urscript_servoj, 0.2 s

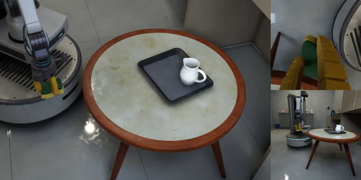R joints 36 29 121 30 67, 353 -210 434, 1 -1 -100, -97 23 -1, 52. Torso joints 12. Camera 1043 -841 1438, -29 59 -75, 88 47 3
servoj([0.6213, 0.5063, 2.1032, 0.5215, 1.1772])
rq_move(124)
set_torso([0.012])

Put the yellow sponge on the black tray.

servoj([0.5548, 0.4036, 2.0366, 0.6820, 1.2088])
rq_move(133)
